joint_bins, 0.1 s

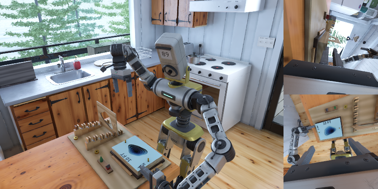R joints 145 6 -118 62 -30 96 -132, 426 -12 392, 3 14 -99, 0 -99 -14, 110. L joints 72 53 -104 66 9 77 -31, 482 197 68, 1 -100 1, 0 1 100, 14. Torso joints 443. Base. Camera 927 770 802, -56 -71 -42, -77 63 -3

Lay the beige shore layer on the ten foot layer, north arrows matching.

128 128 128 128 128 128 128 255 128 128 128 128 128 128 128 32 128 128 128 128
